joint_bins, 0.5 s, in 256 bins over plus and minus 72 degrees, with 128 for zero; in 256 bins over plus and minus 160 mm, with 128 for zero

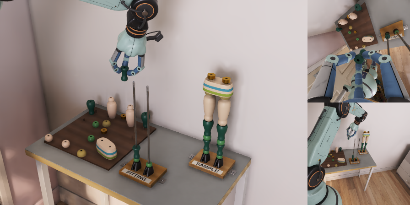R joints 36 34 71 26 83 95, 491 -239 1091, 6 41 -91, -73 -61 -32, 20, tips 0 -17 146, 16 9 146, -16 9 146. Torso joints 291. Camera -302 -1070 1620, 65 58 -50, 66 -75 -1

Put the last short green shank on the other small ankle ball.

143 143 93 127 151 129 9 128 128 128 128 128 128 128 128 128 128
